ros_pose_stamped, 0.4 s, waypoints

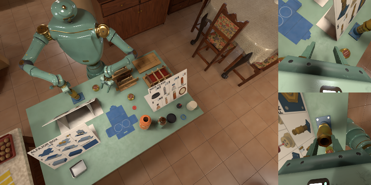R 478 -110 191, -1 0 -100, -87 -49 1, 42. L 478 201 181, 43 -35 -83, -61 -79 1, 62. Base. Camera 1009 458 1303, -39 4 -92, 7 100 2
right_pose: {position: {x: 0.4776, y: -0.1102, z: 0.1913}, orientation: {x: 0.864, y: -0.504, z: -0.004, w: 0.003}}
right_gripper: {position: 0.0421}
left_pose: {position: {x: 0.4784, y: 0.2012, z: 0.1808}, orientation: {x: 0.905, y: -0.309, z: 0.274, w: 0.099}}
left_gripper: {position: 0.0616}
base: {forward: 0.0000, left: 0.0000, turn_left: 0.000}

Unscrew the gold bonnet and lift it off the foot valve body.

right_pose: {position: {x: 0.4769, y: -0.1106, z: 0.1909}, orientation: {x: 0.999, y: -0.034, z: -0.008, w: 0.002}}
right_gripper: {position: 0.0321}
left_pose: {position: {x: 0.4785, y: 0.2012, z: 0.1808}, orientation: {x: 0.905, y: -0.310, z: 0.274, w: 0.097}}
base: {forward: 0.0000, left: 0.0005, turn_left: -0.001}
